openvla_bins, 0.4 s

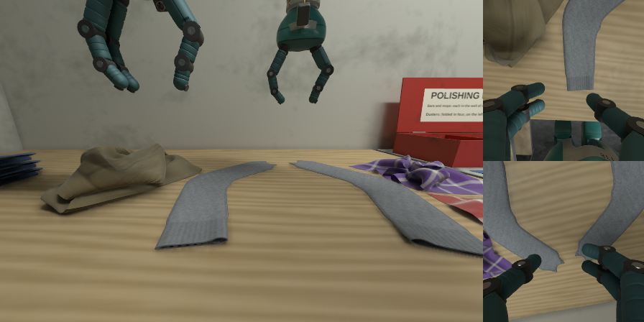R 116 -138 368, 2 95 31, -98 -5 21, 49, tips 0 -36 145, 12 30 146, -12 30 146. L -112 -103 213, 0 97 26, 100 0 0, 50, tips 0 37 146, 12 -31 147, -12 -31 147. Base. Head 0 15. Camera 966, 0 -97 -26

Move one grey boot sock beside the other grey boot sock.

117 143 150 130 139 131 87 128 128 129 128 132 129 128 132 129 144 146 123 128 128 128 88 128 128 129 128 124 129 128 124 129 128 128 128 128 128
